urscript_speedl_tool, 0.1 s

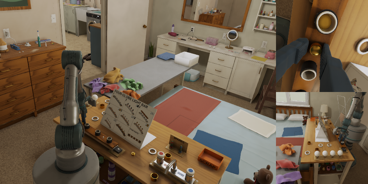R -338 1002 1375, 6 99 9, 59 -11 80, 31. Base. Camera 1863, 3 46 89, 100 -7 0

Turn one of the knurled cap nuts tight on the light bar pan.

speedl(in_tool([0.026, 0.004, -0.068, -0.03, 0.19, -1.97]), a=5)
rq_move(168)
set_base([0.000, 0.000, 0.00])
